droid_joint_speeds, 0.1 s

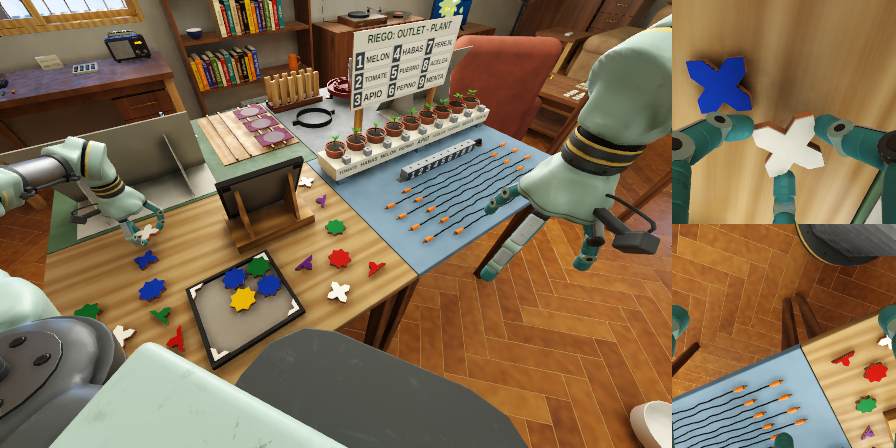R joints 102 33 -80 111 -120 127 125, 433 -128 287, 0 0 -100, 0 100 0, 142, tips 0 -82 147, 71 41 147, -71 41 147. L joints 75 86 -96 66 -107 84 52, 331 705 50, 0 0 -100, -12 99 0, 50, tips 0 33 146, 29 -17 146, -28 -16 146. Torso joints 367. Base. Head 23 47. Camera 98 34 601, 62 26 -74, 39 -92 0

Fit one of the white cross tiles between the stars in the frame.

[0.00, -0.01, 0.00, -0.01, 0.00, 0.00, 0.00, 0.00, 0.000, 0.000, 0.000, 0.000, 0.000, 0.000, 0.000, 0.000, 0.000, -0.08, 0.18, 0.08, 1.12, -0.35, -0.04, 1.17, 0.75, 0.000, 0.000, 0.000, 0.000, 0.000, 0.000, 0.000, 0.000, 0.000, 0.000, 0.000, 0.000, 0.00, 0.00, 0.00]
